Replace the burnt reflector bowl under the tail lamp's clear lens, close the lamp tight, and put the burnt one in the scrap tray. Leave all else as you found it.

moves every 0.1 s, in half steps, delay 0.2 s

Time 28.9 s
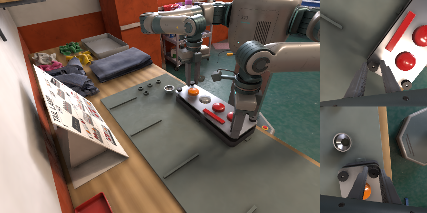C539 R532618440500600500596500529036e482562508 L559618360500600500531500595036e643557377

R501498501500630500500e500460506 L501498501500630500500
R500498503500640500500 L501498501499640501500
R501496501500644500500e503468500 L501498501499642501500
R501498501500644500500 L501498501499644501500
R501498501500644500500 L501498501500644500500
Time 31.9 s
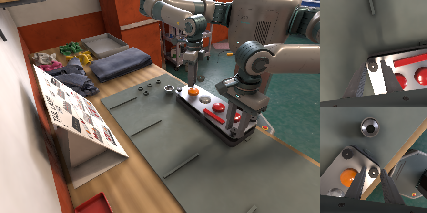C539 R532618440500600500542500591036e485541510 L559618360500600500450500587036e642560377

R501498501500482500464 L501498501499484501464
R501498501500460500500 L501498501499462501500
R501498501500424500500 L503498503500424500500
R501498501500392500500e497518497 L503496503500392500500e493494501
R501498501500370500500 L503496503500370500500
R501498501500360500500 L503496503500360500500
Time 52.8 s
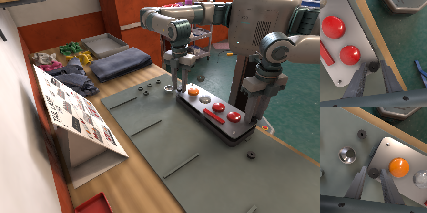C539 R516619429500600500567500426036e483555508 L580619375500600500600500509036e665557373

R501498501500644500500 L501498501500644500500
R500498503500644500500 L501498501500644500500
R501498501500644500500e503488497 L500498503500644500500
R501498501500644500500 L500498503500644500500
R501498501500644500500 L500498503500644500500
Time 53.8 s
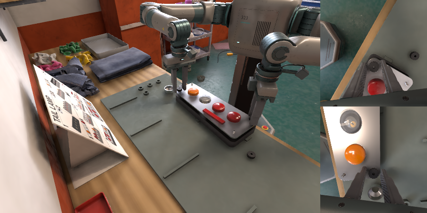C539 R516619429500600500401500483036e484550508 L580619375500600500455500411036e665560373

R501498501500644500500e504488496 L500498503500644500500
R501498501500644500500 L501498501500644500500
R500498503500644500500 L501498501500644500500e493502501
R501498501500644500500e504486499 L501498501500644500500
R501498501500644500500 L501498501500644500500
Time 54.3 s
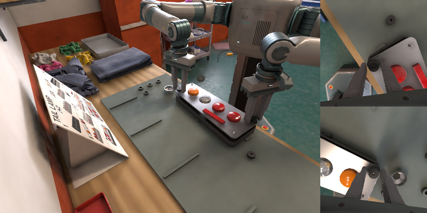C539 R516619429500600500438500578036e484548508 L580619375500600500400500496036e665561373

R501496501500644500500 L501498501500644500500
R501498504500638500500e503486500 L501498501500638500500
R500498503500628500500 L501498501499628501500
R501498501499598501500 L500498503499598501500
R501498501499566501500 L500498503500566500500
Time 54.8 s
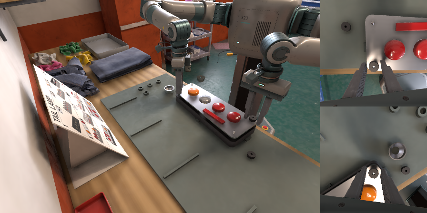C539 R516619429500600501535499594036e485544508 L580619375500600500446500584036e665562373

R501498501499534501500 L500498503499534499500
hold
R500498503499504499500 L501498501
hold
hold
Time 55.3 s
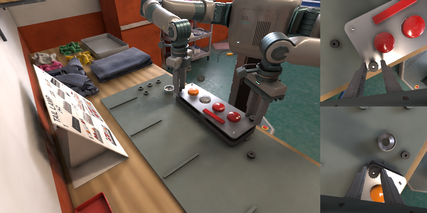C539 R516619429500600500561500579036e485543508 L580619375500600500473500596036e664562373

R501498501500500500500
R501500501500492500464 L501498501500492500464
R501500501500476500500 L501498501500476500500
R501498501500448500500e500508494 L501498501500448500500
R501498501500410500500 L500498503500412500500
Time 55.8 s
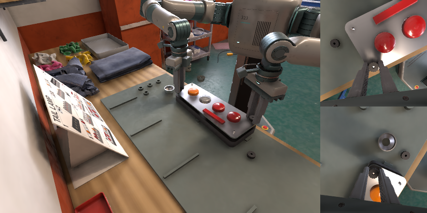C539 R516619429500600500558500582025e485544508 L580619375500600500468500595025e664562373

R501498501500382500500e500510494 L501498501500382500500
R501498501500364500500 L501498501500364500500e496494501
R501498501500358500500 L501498501500358500500
R501498501500356500500 L501498501499356501500
R501498501500356500500e497518494 L501498501499356501500
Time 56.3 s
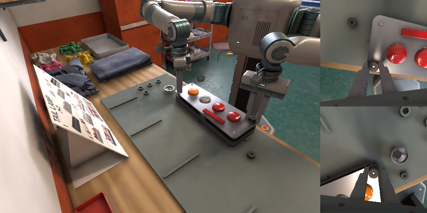C539 R516619429500600500479500598024e485546508 L580619375500600500409500541024e664561373

R501498501500356500500 L501498501499356501500
R501498501500356500500 L501498501499356501500
R501498501500356500500e500512494 L501498501499356501500
R500498503500356500500 L501498501499356501500
R500498503500356500500 L501498501499356501500
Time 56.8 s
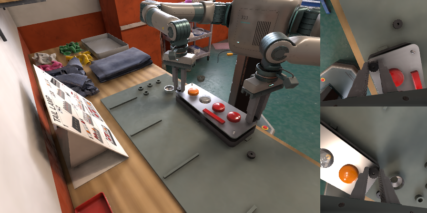C539 R516619429500600500404500529024e484550508 L580619375500600500420500440024e664560373

R500498503500356500500 L501498501499356501500
R500498503500356500500e499514499 L503498503499356501500
R500498503500356500500 L503498503499356501500e496492501
R500498503500356500500 L503498503500356500500
R500498503500356500500e499514499 L503498503500356500500
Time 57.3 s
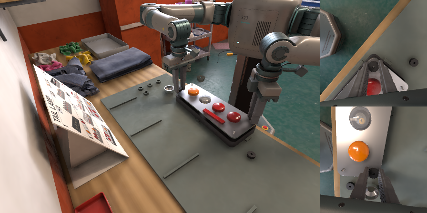C539 R516619429500600500428500430024e484552508 L580619375500600500513500401024e665559373

R501498501500356500500 L503498503500356500500
R501498501500356500500 L503498503500356500500
R500498503500356500500e500510497 L503498503500356500500
R500498503500356500500 L503498503500356500500
R500498503500356500500 L503498503500356500500
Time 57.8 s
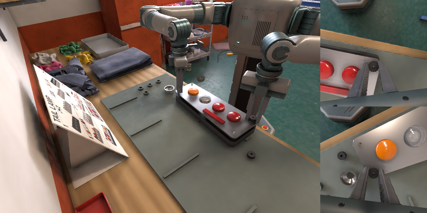C539 R516619429500600500526500404024e483555507 L580619375500600500593500464024e665558373

R500498503500356500500e500510497 L501498504500354500500
R501498501500358500500 L501498504500358500500
R501498501500364500500 L501498504500364500500
R501498501500382500500 L501498504500382500500e496492501
R501498501500414500500 L501498504500414500500
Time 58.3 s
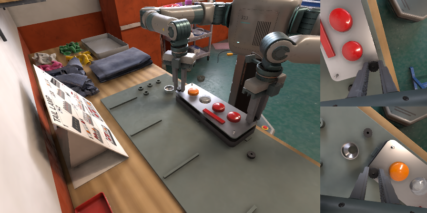C539 R516619429500600500597500475024e483556507 L580619375500600500578500563024e665557373

R501498501500446500500 L500498503500448500500
hold
hold
hold
hold
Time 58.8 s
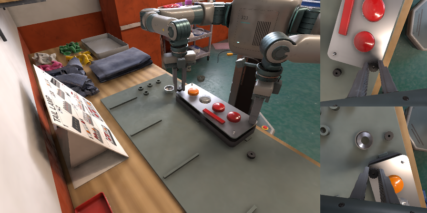C539 R516619429500600500599500516024e483558507 L580619375500600500546500589024e665556373

R501498501500518500515 L500498503500516500514
R501498501500540500512e503492495 L500498503500538500512
R501498501500576500500 L501498501500576500500
R500498503500608500500 L501498501500608500500
R500500503500630500500 L503498503500630500500
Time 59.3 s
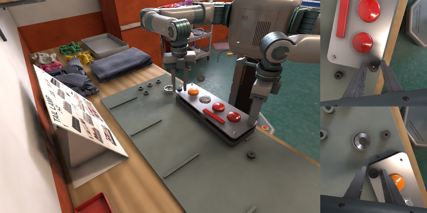C539 R516618429500600500600500495036e483556507 L580619375500600500563500578036e665556373

R500500503500640500500e501494499 L501498501500640500500
R501500501500642500500 L501498501500644500500
R501498501500644500500 L501498501500644500500e497506500
R501496501500644500500 L501498501500644500500
R501496501500644500500e503486497 L501498501499644501500
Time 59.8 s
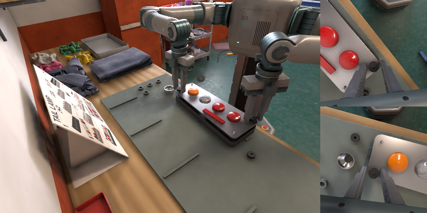C539 R516619429500600500550500413036e483555507 L580619375500600500599500488036e665558373

R501498501500644500500 L501498501500644500500
R501498501500644500500 L501498501500644500500
R501498501500644500500 L500498503500644500500
R500498503500644500500e503490497 L500498503500644500500e497504500
R500498503500644500500 L501498501500644500500
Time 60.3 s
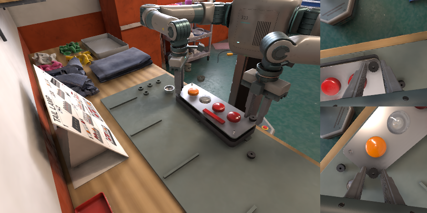C539 R516619429500600500448500415036e483553508 L580619375500600500538500407036e665559373

R501498504500644500500 L501498501500644500500
R503498503500644500500e503488497 L501498501500644500500
R501500501500644500500 L501498501500644500500
R501498501500644500500 L501498501500644500500
R501498501500644500500e503490497 L501498501500644500500
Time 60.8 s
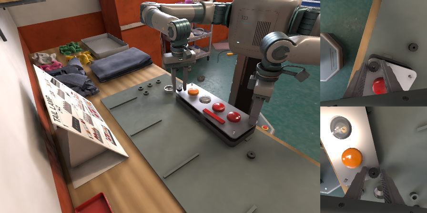C539 R516619429500600500400500504036e484550508 L580619375500600500437500422036e665560373

R501498501500644500500 L500498503500644500500
R501498501500644500500e504484496 L500498503500644500500
R501498501500644500500 L500498503500644500500
R500498503500644500500 L501498501500644500500
R501498501499644499500e504486499 L501498501499644499500e496500498
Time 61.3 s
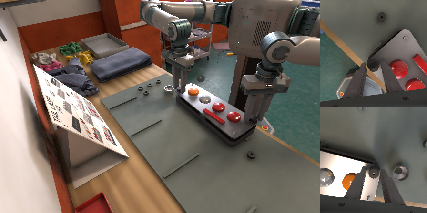C539 R516619429500600500456500590036e484547508 L580619375500600500402500518036e665561373

R500498503499638499500 L501498501499638499500
R500498503500628500500 L501498501500628500500
R501496501500598500500 L501498501500598500500
R501498501499566501500 L501498501500566500500
R501498501499534501500 L501498501499534501500
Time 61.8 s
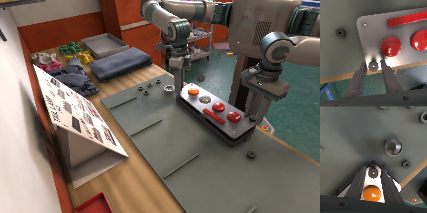C539 R516619429500600500549500587036e485544508 L580619375500600500459500591036e664562373

hold
R500498503500504500500 L500498503500504500500
hold
hold
L501498501
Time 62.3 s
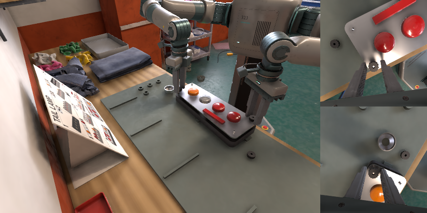C539 R516619429500600500561500579036e485543508 L580619375500600500473500596036e664562373

R501498501500492500464 L501498501500492500464
R501498501500476500500 L501498501500476500500
R501498501500448500500e502502496 L501498501500446500500
R501498501500410500500 L501498501500410500500
R501498501500382500500 L501498501500382500500
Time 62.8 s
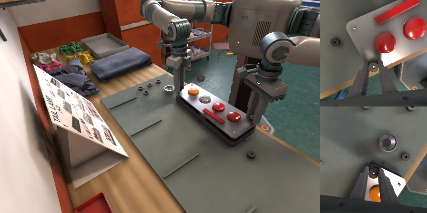C539 R516619429500600500551500586024e485544508 L580619375500600500461500592024e664562373

R501498501500366500500 L501498501500366500500e496492501
R501498501500358500500e497518497 L501498501500360500500
R501498501500356500500 L501498501500356500500
R501498501500356500500 L501498501500356500500
R501498501500356500500e499516496 L501498501500356500500
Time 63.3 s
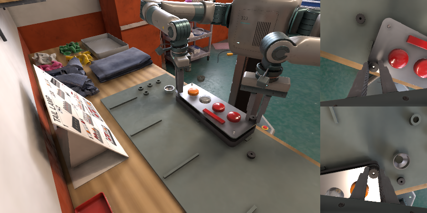C539 R516619429500600500459500591024e484547508 L580619375500600500402500522024e665560373

R501498501500356500500 L501498501500356500500
R501498501500356500500 L501498501500356500500
R501498501500356500500 L501498501500356500500
R501498501500356500500e500514494 L501498501500354500500
R501498501500356500500 L501498501500354500500
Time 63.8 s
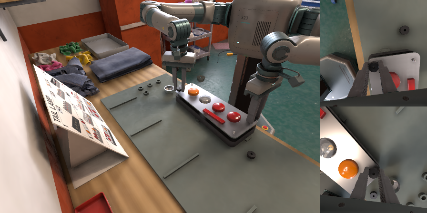C539 R516619429500600500400500508024e484550508 L580619375500600500434500425024e665560373

R501498501500356500500 L501498501500356500500
R500498503500356500500e499514499 L501498501500356500500
R500498503500356500500 L501498501500356500500
R500498503500354500500 L501498501500356500500
R500498503500354500500e500510497 L501498501500356500500
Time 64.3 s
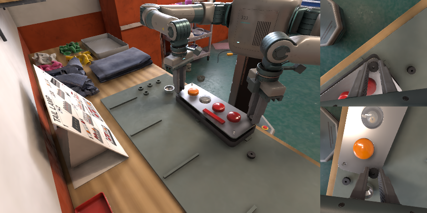C539 R516619429500600500444500417024e483553508 L580619375500600500534500406024e665559373

R501498501500356500500 L501498501500356500500e496490501
R501498501500356500500 L501498501500356500500
R501498501500356500500 L501498501500356500500
R501498501500356500500e500510497 L501498501500354500500
R501498501500356500500 L501498501500354500500
